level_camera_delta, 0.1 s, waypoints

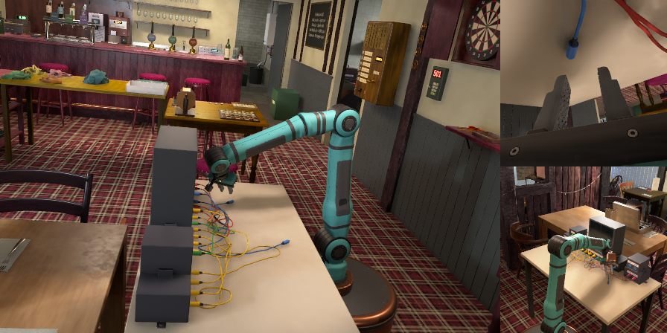R -21 694 1711, 22 78 59, -94 0 35, 31. Camera 767, 4 32 95, 99 -12 0

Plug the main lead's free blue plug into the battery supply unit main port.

R504501496499514500500
